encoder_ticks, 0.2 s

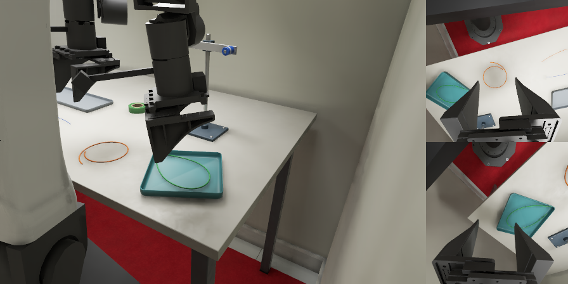R joints 22 8 108 61 96 62, 326 -172 138, 9 -8 -99, 65 76 -1, 75. L joints 33 24 82 77 90 31, 322 104 170, -5 3 -100, 2 100 3, 75. Camera 33 -506 373, 72 53 -46, 61 -79 5
2297,2138,3281,2739,3145,2754,75,2419,2317,2986,2927,3068,2405,75

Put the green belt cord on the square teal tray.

done
